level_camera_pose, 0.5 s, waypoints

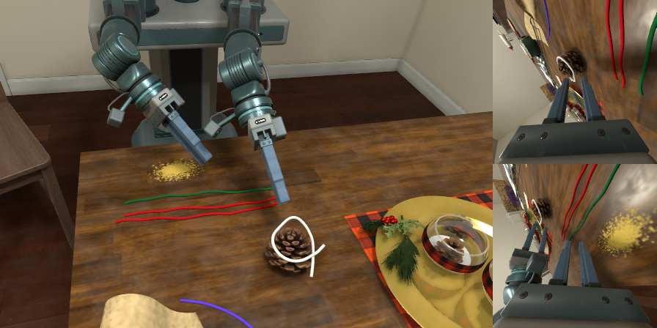R -45 485 559, 69 61 -39, -38 77 52, 16. L 100 474 454, 34 56 -75, 7 79 61, 24. Camera 542, 5 66 75, 100 -8 0
R489621390569561461462577552016 L525618363534556425507579561024

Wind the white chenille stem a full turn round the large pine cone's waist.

L524617366535554423509580560024
